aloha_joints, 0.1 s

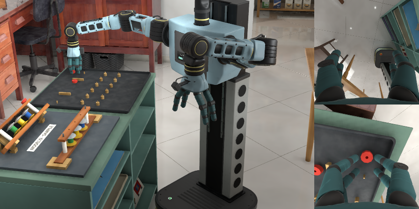R joints 98 103 -108 59 94 -80 90, 231 -738 26, -1 0 -100, -70 -71 0, 33, tips 19 -25 131, 19 25 131, -19 25 131, -19 -25 131. L joints 125 53 -111 68 -74 105 -77, 518 401 277, 0 0 -100, 0 -100 0, 112, tips 19 66 131, 19 -66 131, -19 -66 131, -19 66 131. Torso joints 604. Base. Camera 1496 1327 947, -60 -67 -43, -74 67 -2
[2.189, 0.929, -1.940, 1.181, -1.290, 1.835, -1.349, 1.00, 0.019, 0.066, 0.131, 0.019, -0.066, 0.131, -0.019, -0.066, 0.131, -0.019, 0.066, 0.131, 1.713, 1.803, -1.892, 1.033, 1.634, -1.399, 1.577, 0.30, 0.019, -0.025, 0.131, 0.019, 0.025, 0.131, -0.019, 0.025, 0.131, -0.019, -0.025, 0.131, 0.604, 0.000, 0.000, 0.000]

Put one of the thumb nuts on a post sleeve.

[2.189, 0.929, -1.940, 1.181, -1.290, 1.835, -1.349, 1.00, 0.019, 0.066, 0.131, 0.019, -0.066, 0.131, -0.019, -0.066, 0.131, -0.019, 0.066, 0.131, 1.710, 1.800, -1.908, 1.029, 1.646, -1.383, 1.575, 0.23, 0.019, -0.020, 0.131, 0.019, 0.020, 0.131, -0.019, 0.020, 0.131, -0.019, -0.020, 0.131, 0.604, 0.000, 0.000, 0.000]
